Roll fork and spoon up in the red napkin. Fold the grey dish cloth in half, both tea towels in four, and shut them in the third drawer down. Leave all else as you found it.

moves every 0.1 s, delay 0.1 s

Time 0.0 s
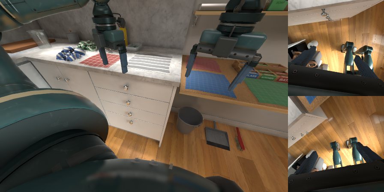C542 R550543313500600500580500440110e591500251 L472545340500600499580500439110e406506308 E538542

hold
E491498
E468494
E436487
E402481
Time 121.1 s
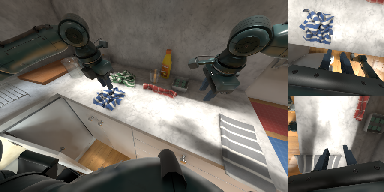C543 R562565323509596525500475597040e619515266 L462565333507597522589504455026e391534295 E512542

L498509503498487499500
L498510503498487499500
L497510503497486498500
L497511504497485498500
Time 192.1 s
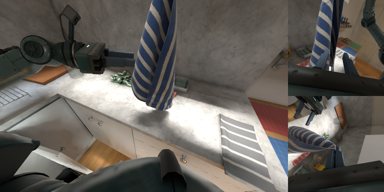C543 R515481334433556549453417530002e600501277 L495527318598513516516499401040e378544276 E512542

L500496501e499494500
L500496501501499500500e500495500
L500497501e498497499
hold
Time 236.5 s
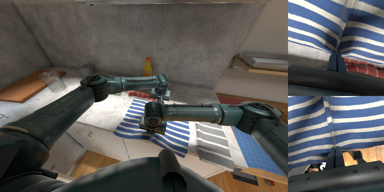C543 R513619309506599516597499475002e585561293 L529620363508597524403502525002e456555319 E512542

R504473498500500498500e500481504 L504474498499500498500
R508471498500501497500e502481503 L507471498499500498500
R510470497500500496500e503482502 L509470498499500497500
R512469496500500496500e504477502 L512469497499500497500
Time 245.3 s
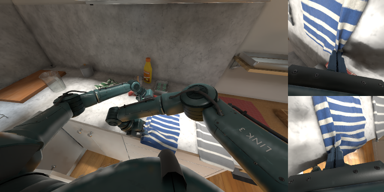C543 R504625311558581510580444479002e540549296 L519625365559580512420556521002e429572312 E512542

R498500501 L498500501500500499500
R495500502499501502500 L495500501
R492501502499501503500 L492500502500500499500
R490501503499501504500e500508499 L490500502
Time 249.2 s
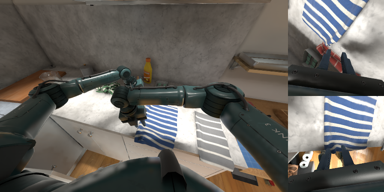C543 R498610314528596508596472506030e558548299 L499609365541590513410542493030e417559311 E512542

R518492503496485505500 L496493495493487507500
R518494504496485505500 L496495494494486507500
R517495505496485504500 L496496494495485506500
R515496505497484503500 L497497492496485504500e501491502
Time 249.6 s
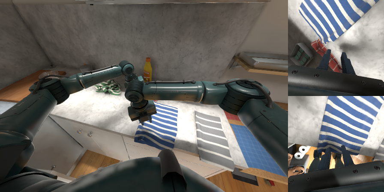C543 R506606315519598507594480529030e570546299 L496606363529595511410531471030e419556313 E512542

R515497506498484502500 L497498492497484504500e502493502
R516498507498484502500 L496497492497484504500
R516498508498484502500 L497498492496484504500
R515497509498484502500 L497498491496485503500
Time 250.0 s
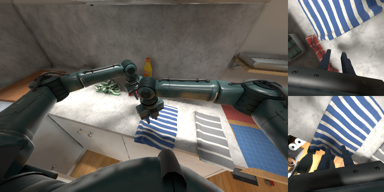C543 R512605318513599507585485551030e579545298 L495605360520597512417524449030e419553314 E512542

R515498509499485502500 L497498490497485503500
R515498509499486502500 L497498491497485503500
R514498509499486501500 L498499491497486504500
R514499510499487501500 L498499491497487504500
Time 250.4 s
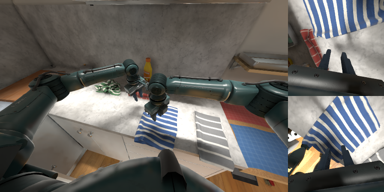C543 R519604322508599507572489569030e586545295 L494604356513599510430517431030e420553314 E512542

R513499510499487502500 L498499491497488503500
R513499510498488502500 L498499490498488502500
R512499510499488501500 L498500490498489502500
R512500509499489501500 L498500491497489503500
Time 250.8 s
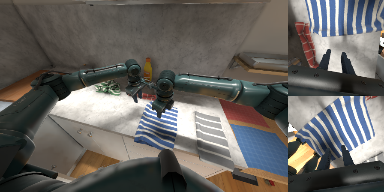C543 R524604327504600506557492582030e592545293 L493604351507599508443511418030e421552315 E512542

R512500509499489501500 L499500491497489503500
R511500509499490501500 L500500492498490502500
R506500505499494501500 L500500494499494501500
R502500502500498500500
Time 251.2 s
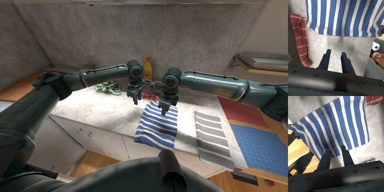C543 R529604330502600505543495590030e595545292 L492604348502600506457506410030e422553315 E512542

hold
hold
hold
B498495494
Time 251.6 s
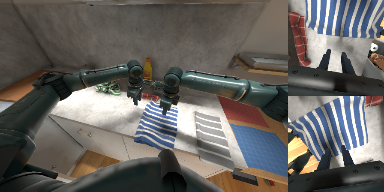C543 R530604331502600505542495591030e595545292 L493603347502600505458505409030e422553315 E512542

B494487485
B492480478
L502499499500500501500 B491478476
B493482481
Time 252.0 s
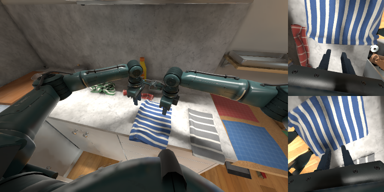C543 R529604331502600505542495591030e593545293 L493603347502600505458505409030e420553315 E512542

B497491490
hold
L498501501
hold
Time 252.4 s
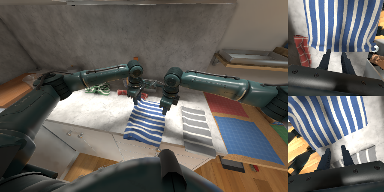C543 R530604331502600505542495591030e595545292 L492604347501600505458505409030e423552315 E512542

hold
hold
hold
hold
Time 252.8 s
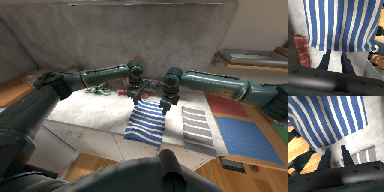C543 R529604331502600505542495591030e595545292 L492604347501600505458505409030e422553315 E512542

hold
R498507500499496500500 L500507497499497500500
R496515501498492500500 L499515494498492500500
R494523501498489501500 L497523490498488500500
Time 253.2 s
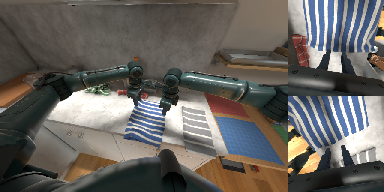C543 R529606331501600504538496592030e595545292 L492605346501600504461504408030e422553315 E512542

R493527501497486501500 L497527488498486501500
R493525500497487500500 L498525489497487501500
R495518501498490500500 L499519492498491500500
R498510501 L499510495499495500500
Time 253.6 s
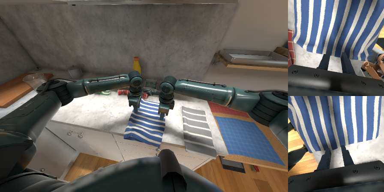C543 R526616331500600500520500598030e591552293 L491617342500600500480500402030e422559313 E512542

hold
hold
R500500500
R500501500 L500501501
R500505500500501500500 L500505501500502500500
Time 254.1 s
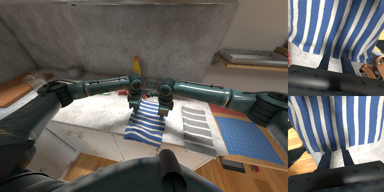C543 R526617331500600500519500598030e590552293 L491617341500600500482500402030e421560313 E512542

R500512500500502500500 L500511500500503500500
R500519500500504500500 L500518500500504500500
R500522500500505500500 L500523501500505499500
R499520500500505500500 L500521501500505499500
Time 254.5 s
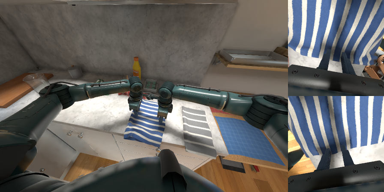C543 R526623331500600500523500597030e590555293 L491623341500600500477500403030e422562313 E512542

R499515499 L499515500500504500500
R500508499501502500500 L500507500
hold
hold
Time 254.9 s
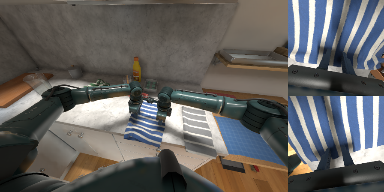C543 R526629331500600501527499596030e589559292 L491628341500600500473500404030e422565312 E512542

hold
R500501500 L499501500
R500502500 L499502500
R500504500 L500504500
R500504500 L500504500
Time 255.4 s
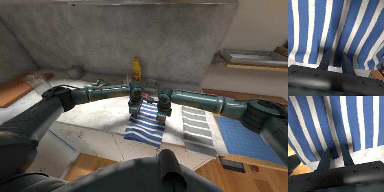C543 R526629331500600501527499596030e589559292 L491629341500600500473500404030e422565312 E512542

R500504500 L500504500
R500504500 L500504500
R500504500 L500504500
R500504500 L500505500
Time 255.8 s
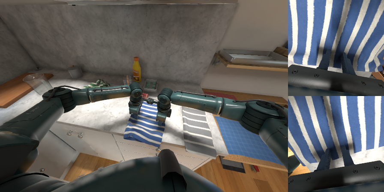C543 R526631331500600501527499596030e589560292 L491630342500600500473500404030e422565312 E512542

R500505500
hold
hold
R500504500499500500495 L500505500500500500495
L500504500
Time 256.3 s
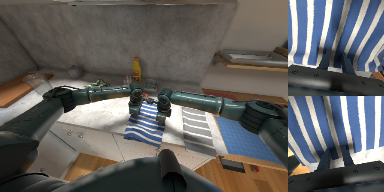C543 R526631332500600501527499596030e589560293 L491630342500600500473500404029e423566312 E512542

L500504500500500500495
hold
L500504500500500500495
hold
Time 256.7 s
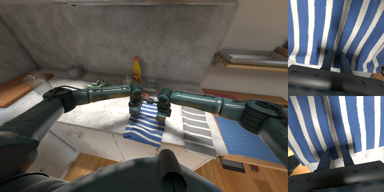C543 R526631332500600500527500596030e588560293 L492630342500600500473500404017e423566312 E512542

R500504500500500500495 L499504500500500500495
hold
R500504500500500500495 L499504500499500501497
hold
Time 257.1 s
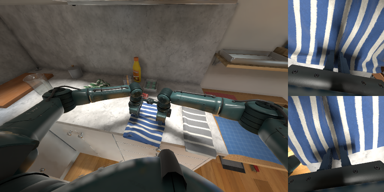C543 R526630332500600500527500596017e588560293 L492630342501600501473501404008e422566312 E512542

R501504500500500500495 L499504499500500500497
L499504499500500500500
R501504500500500500497 L499504499499500500497
hold
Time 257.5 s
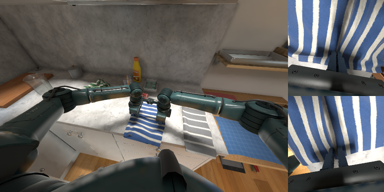C543 R526630332500600501527499596008e589560292 L492630342501600501473501404002e422566312 E512542

R501504500500500500497
L499505499500500501505
hold
R501504500499500500500
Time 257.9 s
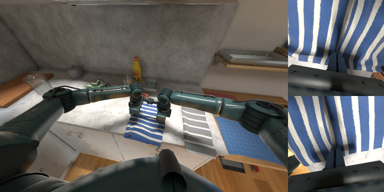C543 R526630332500600501527499596003e589560292 L492630342501600501473501404002e422566312 E512542

R501504500499500500497 L499504499
hold
R501505500
R501505500500500500505
R501504500
L499505500
hold
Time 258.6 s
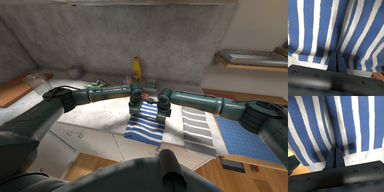C543 R526630332500600501527499596003e589560292 L492630342500600501473501404002e423566312 E512542

hold
L499504499
R501505500
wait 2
R501498500 L499498500
R501490500 L499491500
R501484501501500499500 L500484500
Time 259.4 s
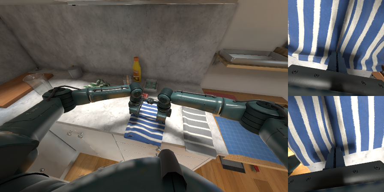C543 R526630331500600500527500596003e589560292 L491629342500600500473500404002e422565312 E512542

R501481501 L501481500501499500500
R501479501 L501479501
R501478501501500500500 L501478501501500499500
R502477502 L501477501501500500500
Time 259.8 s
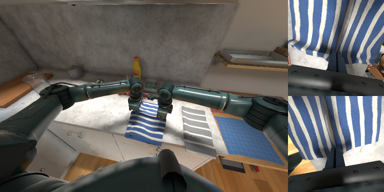C543 R526621332500600502527498596003e590556292 L492621342500600501473501404002e422562313 E512542

R503475503501500499500 L502476501502499500500
R504473504502499499500 L505473502502499499500
R506472505503498499500 L506473503503498499500
R508471506504498499500e508482498 L508471504503498499500
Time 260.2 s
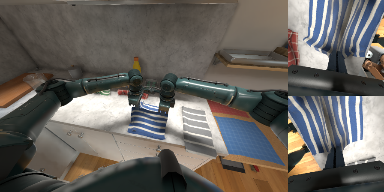C543 R528610333501600505526495597003e592551293 L493610343501600504475504403002e421558314 E512542

R511471506504498499500e508481498 L511471504503498499500
R513473507504498499500e510484496 L513473505504498499500
R514477507503498499500e509487496 L514477505504498500500
R515480507503498499500 L514481505504498499500
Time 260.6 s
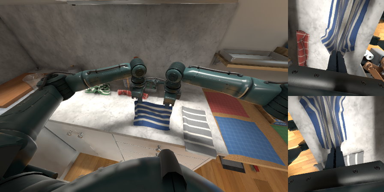C543 R532599336502599510523489597003e595544292 L497599345502599510478510403002e424554316 E512542

R516484507503498499500 L515485505503498499500
R518487507504498499500 L517487505503498499500
R519490506504499499500 L519489505504499499500
R519491506503499499500 L519491504504499499500e516492504
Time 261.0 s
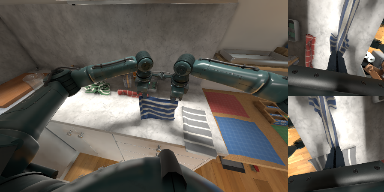C543 R539592339503599515520484597003e600539289 L504592347503599514480515403002e430550318 E512542

R519492506503499499500 L519492504503499499500
R519494506503499499500 L518494504503499499500
R517496505 L517496503
R510498503501499500500 L511498502
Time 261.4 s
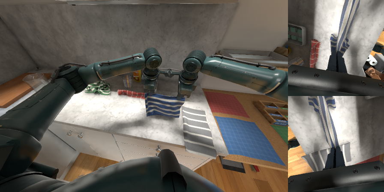C543 R547589342504598519518480596003e605538286 L512589349504598519482519404002e437547320 E512542

L504499501501499500500
hold
hold
hold
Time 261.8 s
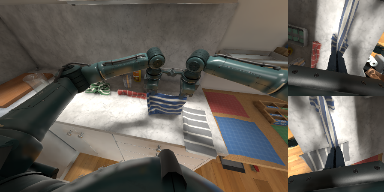C543 R549588342504598520518480596003e607538285 L514588349503598520483520404002e440547320 E512542

hold
hold
hold
hold
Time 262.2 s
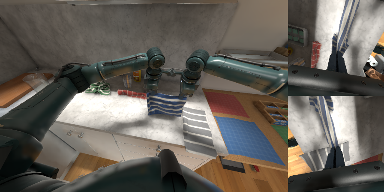C543 R549588342504598520518480596003e607538285 L514588349503598520483520404002e440547320 E512542

hold
hold
hold
hold
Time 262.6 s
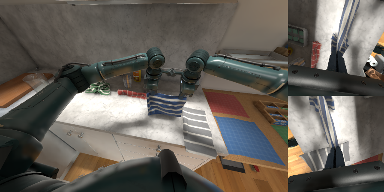C543 R549588342504598520518480596003e607538285 L514588349503598520483520404002e440547320 E512542

hold
hold
hold
hold
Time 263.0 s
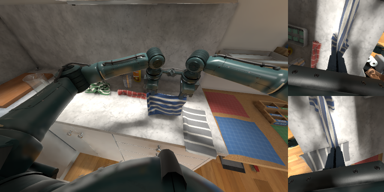C543 R549588342504598520518480596003e607538285 L514589349503598520483520404002e440547320 E512542

hold
hold
hold
hold
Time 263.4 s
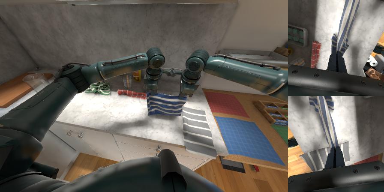C543 R549588342504598520518480596003e607538285 L514589349503598520483520404002e440547320 E512542

hold
hold
hold
hold
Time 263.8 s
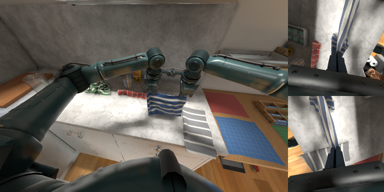C543 R549588342504598520518480596003e607538285 L514589349503598520483520404002e440547320 E512542

hold
hold
hold
hold
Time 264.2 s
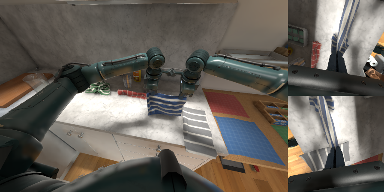C543 R549588342504598520518480596003e607538285 L514589349503598520483520404002e440547320 E512542

hold
hold
hold
hold
hold
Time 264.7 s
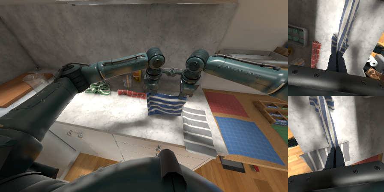C543 R549588342504598520518480596003e607538285 L514589349503598520483520404002e440547320 E512542

hold
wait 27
R499503495501500500500 L499503495501500499500
R499506489502500499500 L498506490502501499500
R498508486503500499500 L498508487503501500500
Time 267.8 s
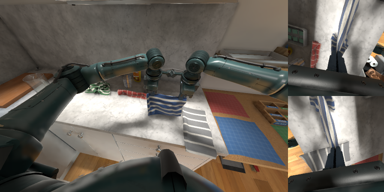C543 R549589341504598521518479596003e607538285 L514589348504598521483521404002e439547320 E512542

R498508487503500499500 L498508486503500500500
R498508487503500500500 L498508487503500499500
R497508486503500500500 L497508487503500499500
R497508485503500499500 L497508485503500499500
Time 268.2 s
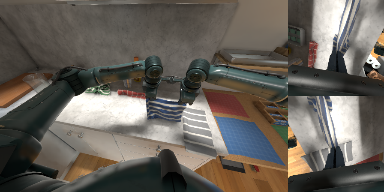C543 R548593335505597525518474595003e610540282 L513593342505597525482526405002e436550319 E512542

R497508485503500499500 L497508484503500499500
R497508484504500499500e505500495 L497508484504500499500
R496508483505500499500 L497508484505500499500
R496508483505500499500 L497508483505500500500
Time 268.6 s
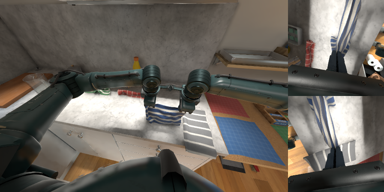C543 R547596328506595531517469593003e612541280 L512596335506595531483531407002e433552318 E512542

R496509483504500499500 L496509482504500500500
R497510483504500499500 L496510482504500499500
R496512483505500499500 L496512483505500499500
R496513482506500499500 L497513483506500499500
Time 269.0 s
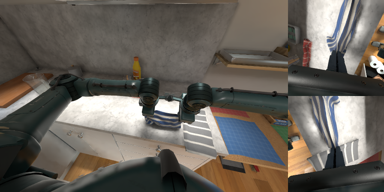C543 R545601320507592538517461591003e614544279 L510601327507592538483539409002e432556317 E512542

R496512483506500499500 L497513483506500499500e498506499
R497513483505500499500 L497513483505500499500
R496514483505500499500 L496514483505500499500
R496515484505500498500 L496514484505501499500
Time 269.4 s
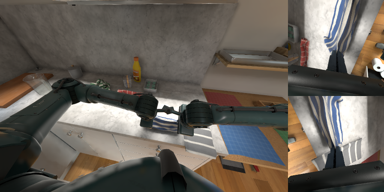C543 R544606314508589545516454587003e614547279 L509606320508589545484546412002e432558317 E512542

R497514485505500498500 L497514484505501499500
R497514485505500499500 L497514485505500499500
R497514486505500499500 L497514486505500499500
R497515486505500499500 L497514486505500499500
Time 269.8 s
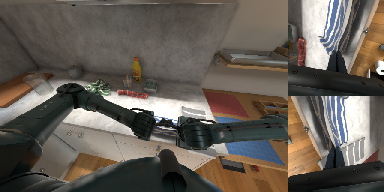C543 R543612307510585552515447584003e612553279 L508612314510585552484552416002e433563316 E512542

R497514487505500499500 L498514487505500499500
R498513488504500499500 L498514488505500499500
R498513489504500499500e493510503 L498513489504500499500
R498513489504500499500 L497513489504500499500
